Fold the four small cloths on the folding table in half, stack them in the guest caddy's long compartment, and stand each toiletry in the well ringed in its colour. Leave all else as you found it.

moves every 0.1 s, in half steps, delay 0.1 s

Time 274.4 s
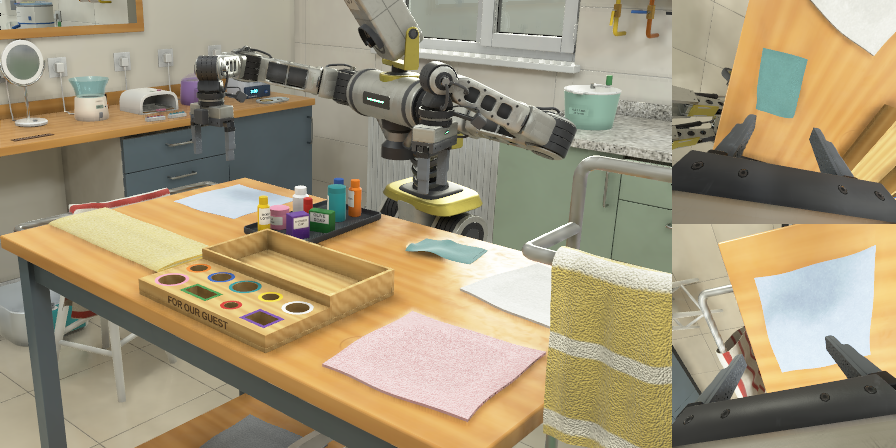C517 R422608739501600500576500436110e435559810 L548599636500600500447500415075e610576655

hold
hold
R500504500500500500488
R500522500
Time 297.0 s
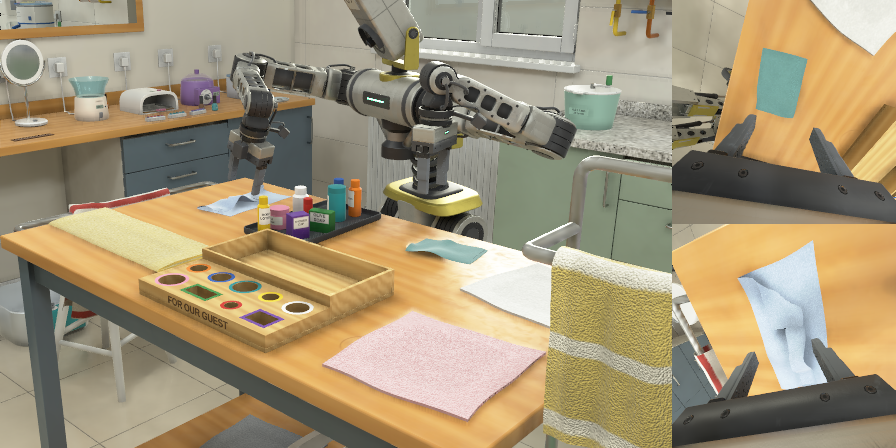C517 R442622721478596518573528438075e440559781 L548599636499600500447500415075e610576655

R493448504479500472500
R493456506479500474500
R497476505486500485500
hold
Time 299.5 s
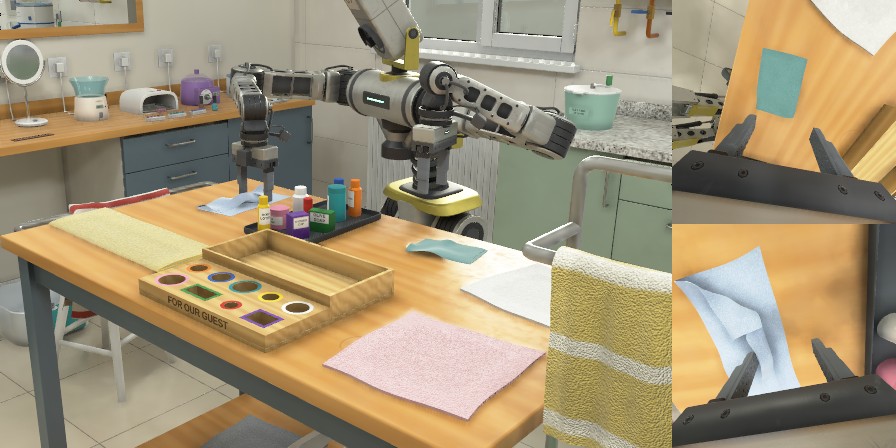C517 R451627711500600500577500436075e439567782 L548599636500600500447500415075e610576655

R521506485
R521510485
R519512485
R517512486
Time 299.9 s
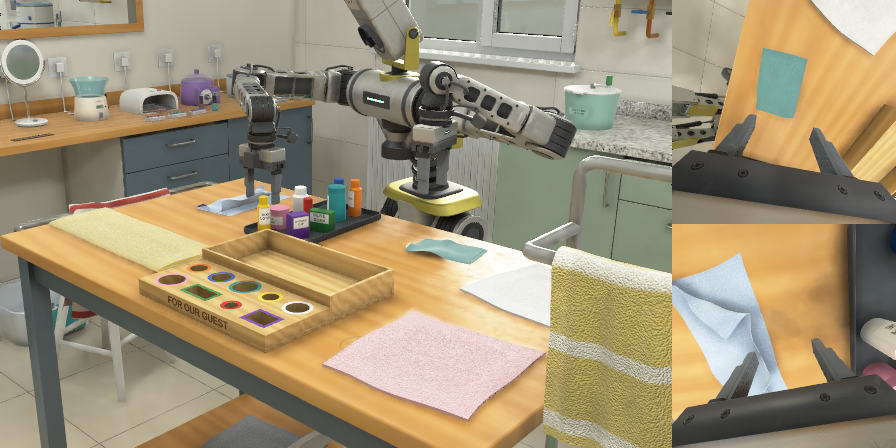C517 R456628708500600500577500436075e441567778 L548599636500600500447500415075e610576655

R517512486
R519506485
R519500485
R518486487
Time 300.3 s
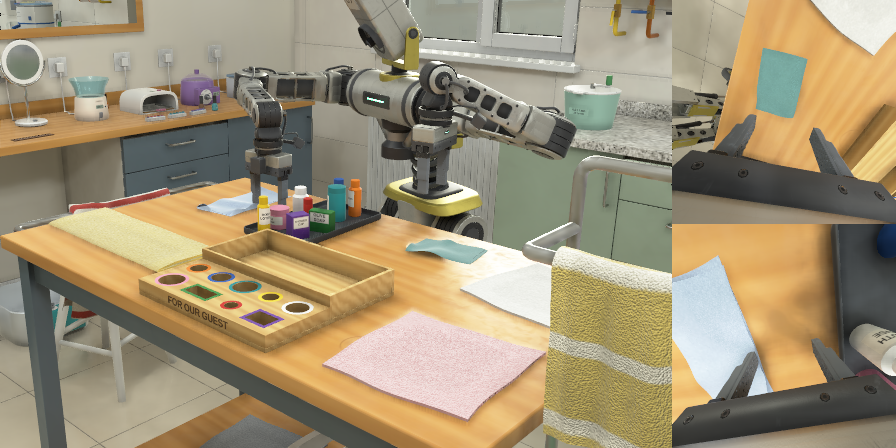C517 R460630704500600500577500436075e443568774 L548599636500600500447500415075e610576655

R513470493
R505456503
R497448513
R489448521
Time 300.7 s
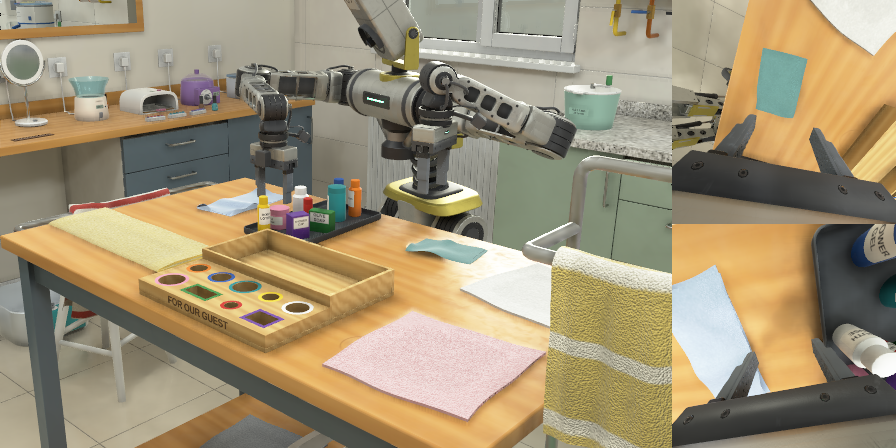C517 R463624703500600500577500436075e444566773 L548599636500600500447500415075e610576655

R484456527e490472527
R490476517e494480518
hold
R500500500
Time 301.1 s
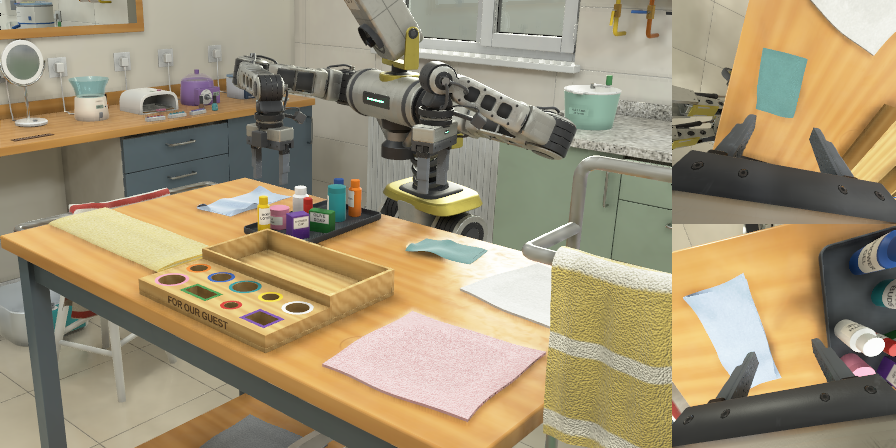C517 R460615707500600500577500436075e442560777 L548599636499600500447500415075e610576655

hold
hold
B500500498
B500500493
B500500486
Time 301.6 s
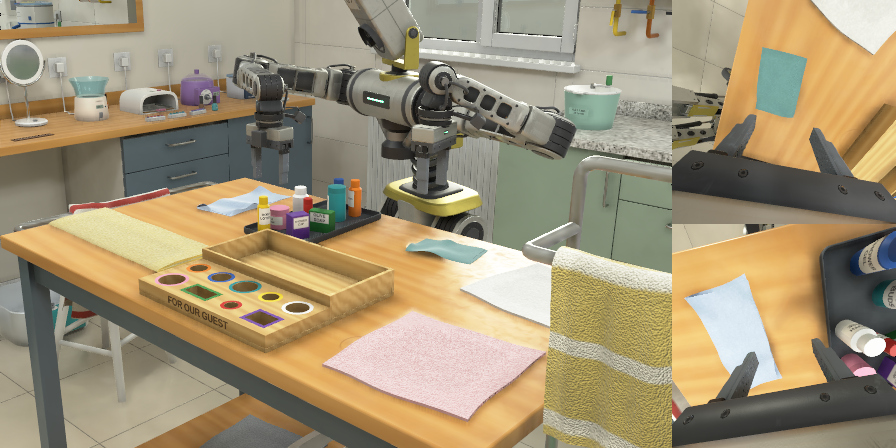C517 R460615708500600500576500435075e442560778 L547599636500600500446500416075e610575655

B500500478
L498500500 B500500470
B500500463
R499500502 B500500456
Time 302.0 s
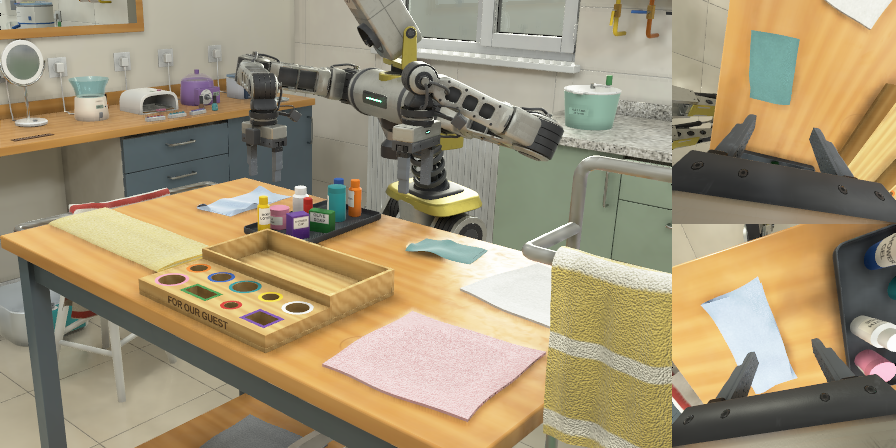C517 R456615715500600500571500430075e443560784 L537599637499600500440500420075e603575651

B500500450
L498500500 B500500444
B500500439
B500500434
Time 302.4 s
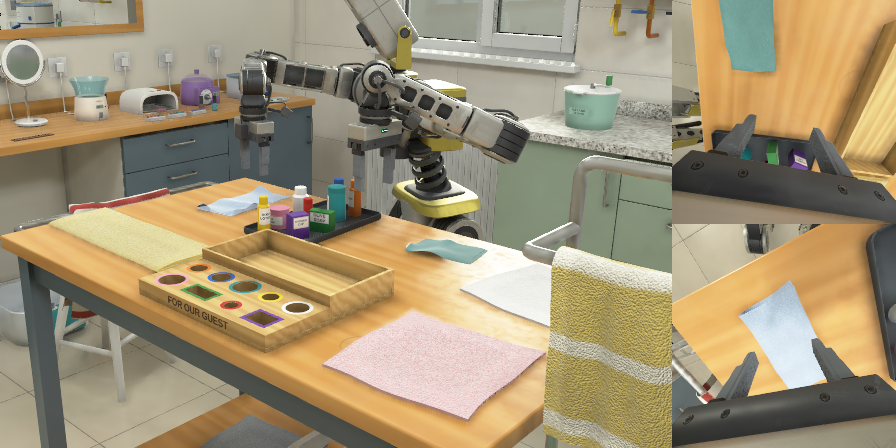C517 R449615728500600500561500421075e446560801 L518599640500600500430500429075e584575644

B500500430
B500500426
B500500423
B500500421
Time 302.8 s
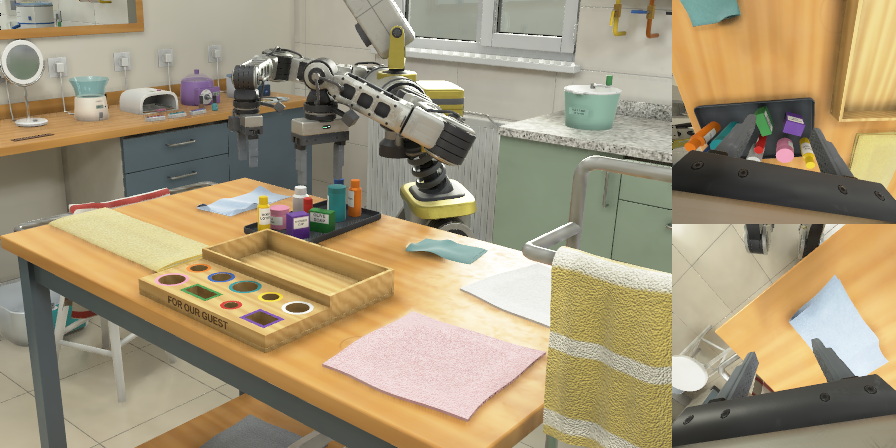C517 R442615754500600500539500408075e455560822 L487599651500600500414500448075e556575639

B500500420
B500500419
B500500419
R500500502 B500500420
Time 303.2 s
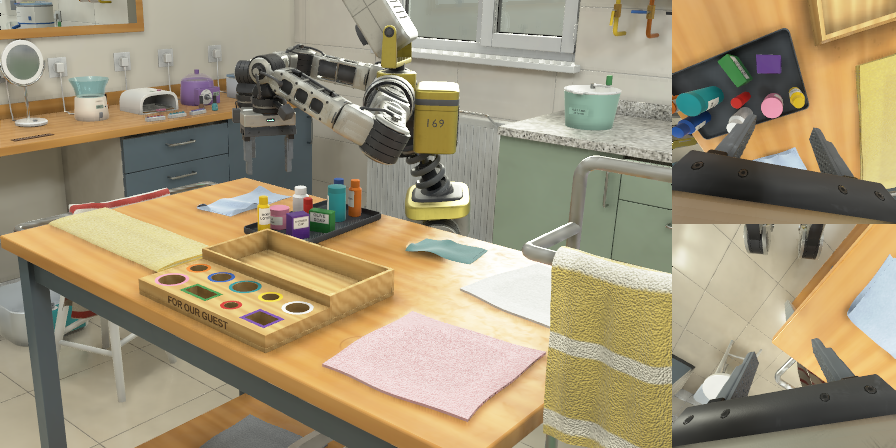C517 R441615781500600500515500401075e471560843 L460599670500600500404500471075e523575641

B500500422
R500500500 B500500424
B500500426
B500500430
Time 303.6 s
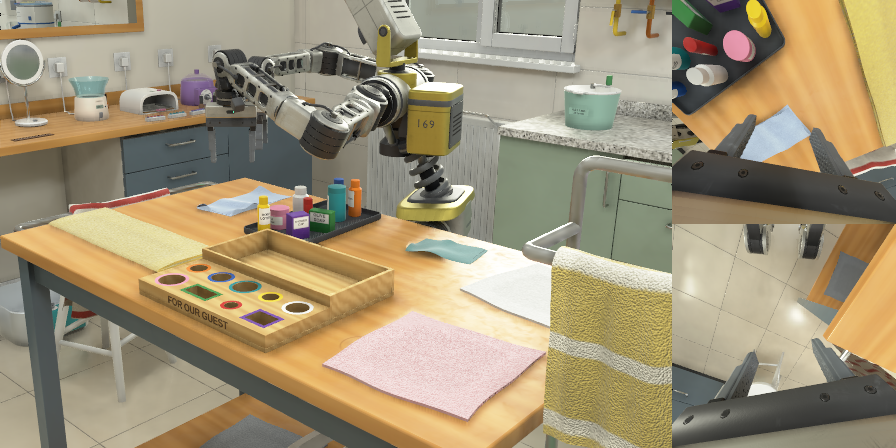C517 R447615806500600500491500400075e491560860 L438599694500600500400500495075e493575651

B500500434
B500500439
B500500445
B500500451
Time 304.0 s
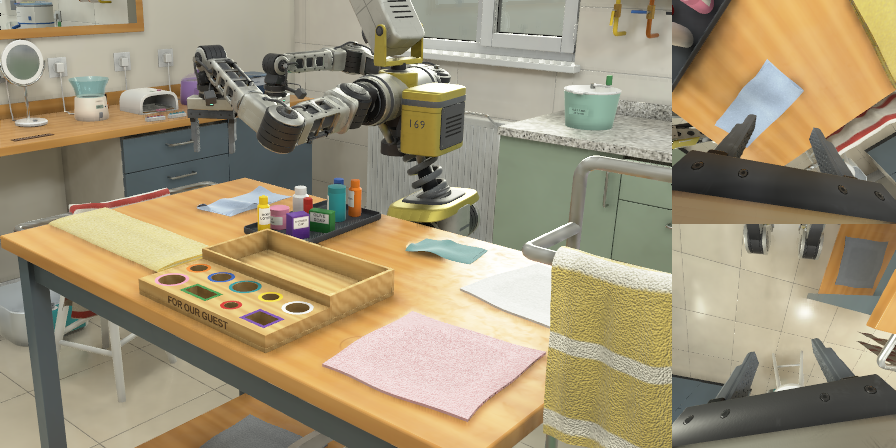C517 R456615826500600500471500404075e511560869 L425599717500600500401500515075e470575665

R500500498 B500500457
B500500463
B500500470
L500500498 B500500478
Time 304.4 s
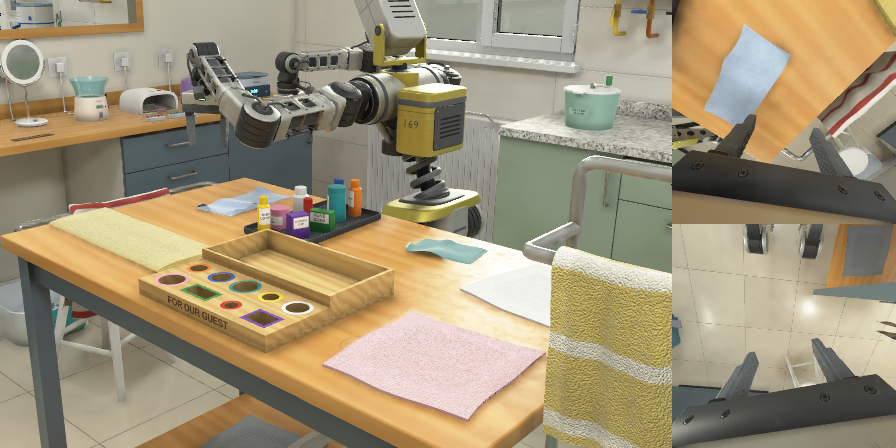C517 R464615836500600500460500408075e525560873 L420599732500600500404500527075e456575677

B500500486
R498500499 L501500498 B500500494
hold
hold
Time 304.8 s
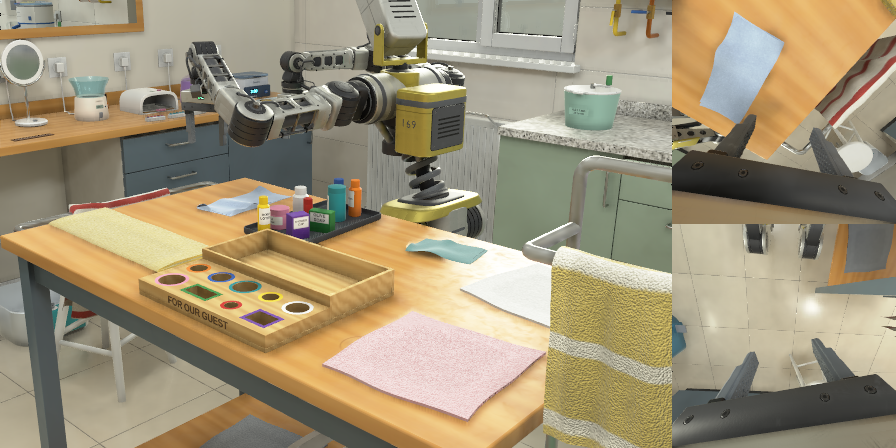C517 R467615839500600500456500410075e530560874 L419599737500600500405500531075e452575681

hold
hold
B496500500
B486500500
B474500499
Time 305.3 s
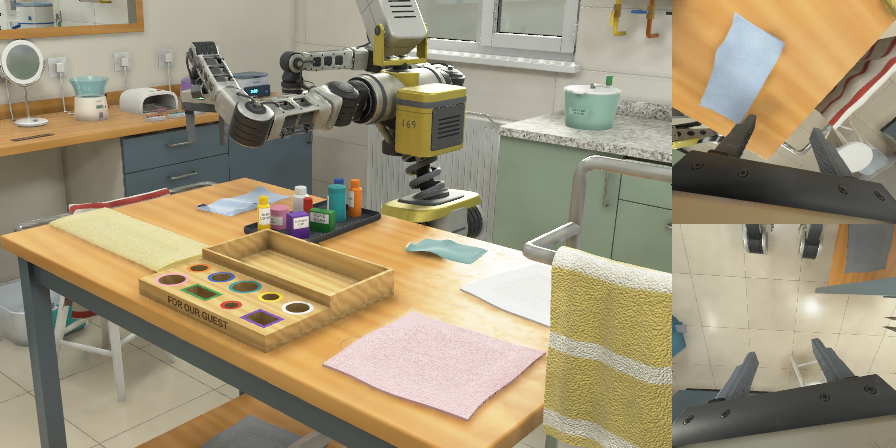C517 R467615839500600500456500410075e530560874 L419599737500600500405500531075e453575681

B462500499
B453500499
B445500498
B440500498
